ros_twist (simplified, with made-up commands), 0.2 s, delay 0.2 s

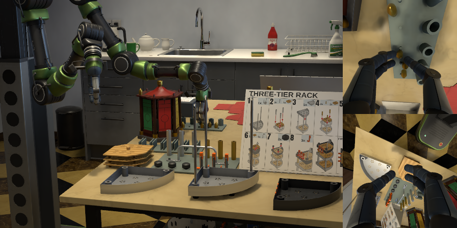R 404 -397 263, 0 0 -100, -49 87 0, 19, tips 0 -18 145, 12 18 147, -12 17 146. L 627 254 47, -1 -6 -100, 10 99 -6, 16, tips 0 17 146, 12 -16 146, -12 -16 146. Base. Camera 1209 -2120 639, -29 93 -22, 96 29 -2

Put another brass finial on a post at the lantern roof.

right_twist: {linear: {x: 0.000, y: 0.000, z: 0.000}, angular: {x: 0.00, y: 0.00, z: 0.00}}
right_gripper: {position: 0.019}
right_thumb: {thumb_x: 0.000, thumb_y: 0.000, thumb_z: 0.000}
right_index: {index_x: 0.000, index_y: 0.000, index_z: 0.000}
right_middle: {middle_x: 0.000, middle_y: 0.000, middle_z: 0.000}
left_twist: {linear: {x: -0.003, y: 0.000, z: -0.013}, angular: {x: 0.00, y: 0.00, z: 0.00}}
left_gripper: {position: 0.007}
left_thumb: {thumb_x: 0.000, thumb_y: -0.030, thumb_z: -0.006}
left_index: {index_x: 0.000, index_y: 0.019, index_z: 0.000}
left_middle: {middle_x: 0.000, middle_y: 0.021, middle_z: 0.000}
cmd_vel: {linear: {x: 0.000, y: 0.000}, angular: {z: 0.00}}
